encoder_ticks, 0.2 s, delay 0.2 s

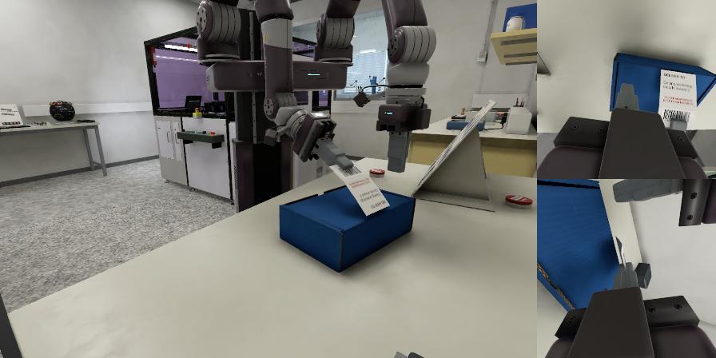R joints -22 30 84 63 3 -57 -91, 487 -30 154, 82 28 -50, 47 17 87, 0. L joints -13 50 30 69 0 31 31, 499 88 146, -1 0 -100, 30 -95 -1, 0. Torso joints 850. Base. Camera 942 -332 283, -91 30 -28, 31 95 -2
1803,2392,3002,2762,2079,1396,1017,0,1899,2621,2390,2836,2045,2399,2399,0,850,0,0,2048

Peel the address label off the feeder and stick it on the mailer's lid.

1799,2448,3019,2744,2080,1343,1020,0,1868,2662,2349,2809,2047,2426,2444,0,846,0,0,2048
